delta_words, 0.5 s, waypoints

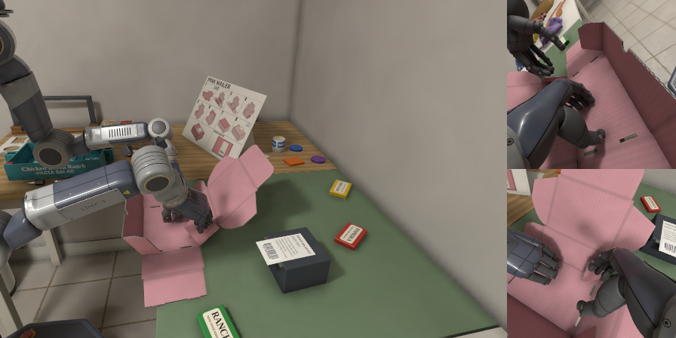R -154 467 635, -39 86 33, 88 24 41, 59, tips 15 9 124, 21 83 125, 4 84 125, -13 85 122, -27 84 111. L -221 537 761, 4 100 1, -36 1 93, 53, tips 15 -13 124, 21 -81 125, 4 -81 125, -12 -81 122, -28 -83 109. Base. Camera 554, 2 45 89, 100 -4 0

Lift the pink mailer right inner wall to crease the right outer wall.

R left 42 up 23 near 95 tipnear 5 cw 3 tipright 35 close 1t501499500i501501500m500501500r500500500l499504499 L left 2 down 7 tipaway 0 close 2t498498501i501501500m500500500r500500500l500500500 B500500500
